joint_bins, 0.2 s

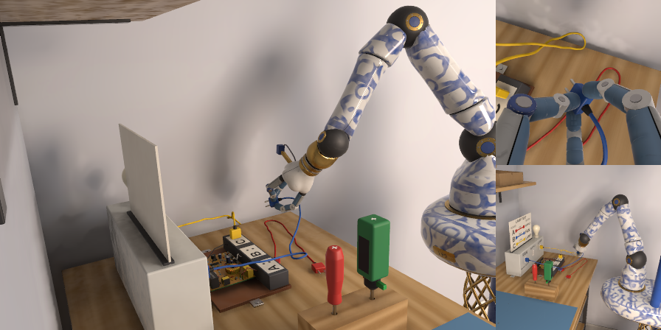R joints 48 28 26 125 73 -39 76, 468 -321 114, 30 -65 -70, -92 0 -39, 14, tips 0 -7 140, 18 3 144, -19 4 144. Torso joints 526. Base. Camera 1015 659 520, -42 -87 -26, -89 45 -6

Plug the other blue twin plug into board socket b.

123 125 128 127 145 131 88 1 128 128 128 127 128 127 128 128 128 128 128 128 128
